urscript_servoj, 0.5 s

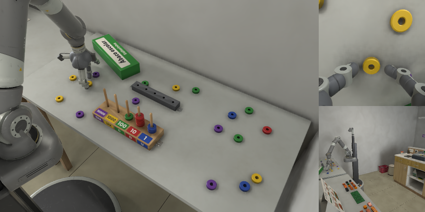R joints -26 28 13 118 -21 42 -15, 437 280 32, -1 0 -100, 65 76 -1, 47, tips 0 -36 175, 30 125 157, 0 34 178, -30 125 157. Torso joints 694. Base. Camera 94 -692 880, 43 53 -73, 77 -64 -2
servoj([-0.4459, 0.4828, 0.2243, 2.0508, -0.3646, 0.7340, -0.2682])
rq_move(177)
set_thumb([0.000, -0.036, 0.175])
set_index([0.030, 0.125, 0.157])
set_middle([0.000, 0.034, 0.178])
set_ring([-0.030, 0.125, 0.157])
set_torso([0.694])
set_base([0.000, 0.000, 0.0000])

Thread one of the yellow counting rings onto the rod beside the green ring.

servoj([-0.4518, 0.5034, 0.2188, 2.0536, -0.3655, 0.7046, -0.2517])
rq_move(199)
set_thumb([0.000, -0.030, 0.176])
set_index([0.030, 0.124, 0.157])
set_middle([0.000, 0.028, 0.178])
